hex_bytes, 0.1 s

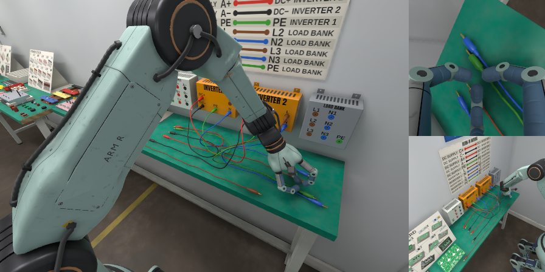R 267 487 391, 52 79 -32, -68 61 40, 16, tips 0 -16 133, 14 8 133, -14 8 132. Camera 519, -4 58 81, 100 6 0

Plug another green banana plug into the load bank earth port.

8087F585C8007DF7D4E1C800800800800800800800800800
